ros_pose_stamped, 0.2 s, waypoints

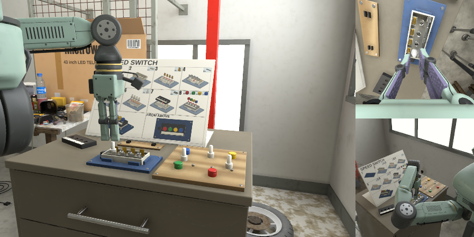R 571 85 68, 1 0 -100, -92 -38 -1, 19. Base. Camera 81 -338 246, 88 42 -22, 44 -90 1
pose: {position: {x: 0.5706, y: 0.0847, z: 0.0677}, orientation: {x: -0.831, y: 0.556, z: -0.004, w: 0.001}}
gripper: {position: 0.0194}
base: {forward: 0.0000, left: 0.0000, turn_left: 0.000}

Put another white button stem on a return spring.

pose: {position: {x: 0.5998, y: 0.0124, z: 0.0677}, orientation: {x: -0.828, y: 0.561, z: -0.001, w: 0.002}}
base: {forward: -0.0001, left: 0.0000, turn_left: 0.000}
